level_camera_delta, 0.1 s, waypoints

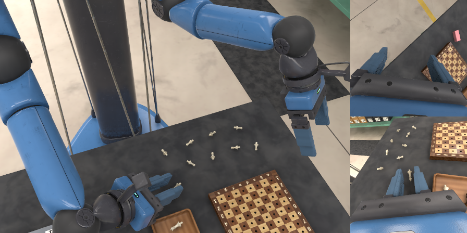R -7 671 328, 68 49 55, 63 0 -77, 27. L 296 605 416, 37 85 -37, -53 -13 -84, 94. Camera 696, 0 79 61, 100 0 0

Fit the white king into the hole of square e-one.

R502508500500501501500 L500500501500501500500
